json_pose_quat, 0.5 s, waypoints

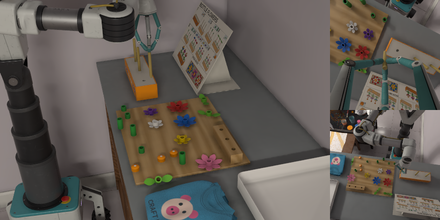R 508 39 1029, 0 0 -100, 1 100 0, 7, tips 0 -10 198, 8 5 198, -9 5 198. Base. Camera 401 -1555 1709, 8 85 -52, 99 -13 -5
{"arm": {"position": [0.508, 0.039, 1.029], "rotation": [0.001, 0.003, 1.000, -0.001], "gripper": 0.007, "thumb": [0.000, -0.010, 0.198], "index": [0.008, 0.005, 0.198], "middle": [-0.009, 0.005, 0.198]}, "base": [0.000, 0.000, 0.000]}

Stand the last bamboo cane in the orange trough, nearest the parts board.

{"arm": {"position": [0.480, 0.096, 1.020], "rotation": [0.000, 0.004, 1.000, 0.001], "gripper": 0.000, "thumb": [0.000, -0.004, 0.196], "index": [-0.002, 0.000, 0.194], "middle": [0.002, 0.000, 0.194]}}
